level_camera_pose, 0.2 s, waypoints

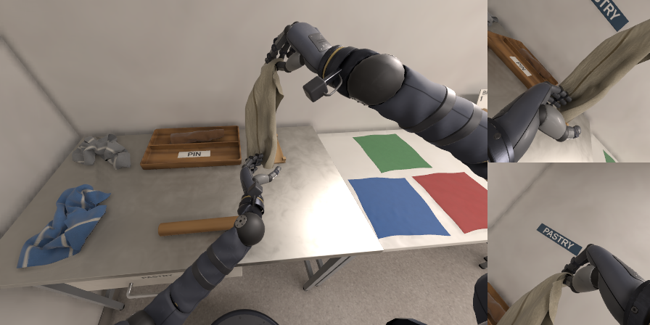R 67 149 470, -47 57 67, -33 -82 47, 0, tips 17 38 125, 21 52 126, 8 48 126, -13 47 122, -28 49 109. L 76 424 407, 70 9 71, 71 0 -70, 55, tips 15 -12 125, 21 -82 126, 4 -82 125, -12 -83 122, -27 -84 109. Base. Head -6 46. Camera 1481, 0 72 70, 100 0 0
R517537367453557567467418547000t500500500i500500500m500500500r500500500l500500500 L519606352570509571571500430055t500500500i500500500m500500500r500500500l500500500 B500500500 E500500

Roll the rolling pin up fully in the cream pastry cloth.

R517537367453557567467418547001t502531485i498482492m497491495 Lt499501500r500501500 E500501
